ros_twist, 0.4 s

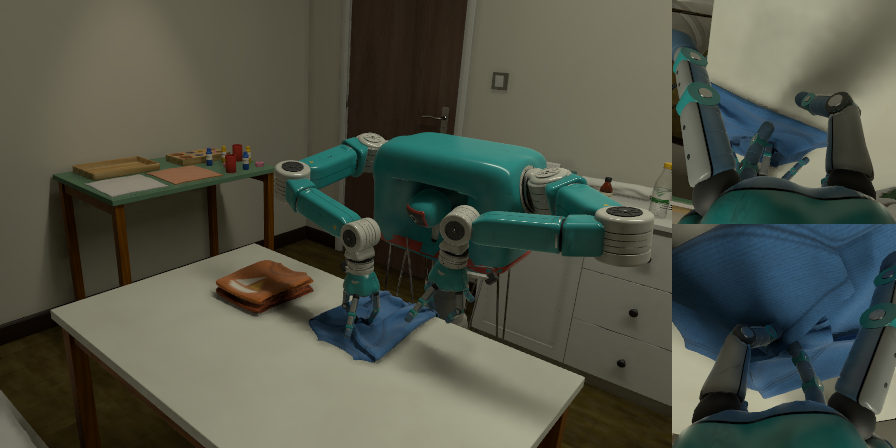R 409 12 21, -2 6 -100, -35 93 6, 10, tips 0 -12 123, 96 0 109, 0 11 124, -94 0 110. L 354 189 91, -3 -13 -99, 23 96 -14, 36, tips 0 24 123, 92 0 112, 0 -25 123, -96 0 109. Base. Camera 1294 719 655, -70 -63 -33, -68 73 3

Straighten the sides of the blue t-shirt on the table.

right_twist: {linear: {x: 0.002, y: -0.003, z: -0.001}, angular: {x: 0.00, y: 0.00, z: 0.00}}
right_gripper: {position: 0.000}
right_thumb: {thumb_x: 0.000, thumb_y: 0.014, thumb_z: 0.000}
right_index: {index_x: 0.000, index_y: 0.000, index_z: 0.000}
right_middle: {middle_x: 0.000, middle_y: -0.011, middle_z: -0.002}
right_ring: {ring_x: 0.000, ring_y: 0.000, ring_z: 0.000}
left_twist: {linear: {x: 0.000, y: 0.000, z: 0.000}, angular: {x: 0.00, y: 0.00, z: 0.00}}
left_gripper: {position: 0.036}
left_thumb: {thumb_x: 0.000, thumb_y: 0.000, thumb_z: 0.000}
left_index: {index_x: 0.000, index_y: 0.000, index_z: 0.000}
left_middle: {middle_x: 0.000, middle_y: 0.000, middle_z: 0.000}
left_ring: {ring_x: 0.000, ring_y: 0.000, ring_z: 0.000}
cmd_vel: {linear: {x: 0.000, y: 0.000}, angular: {z: 0.000}}
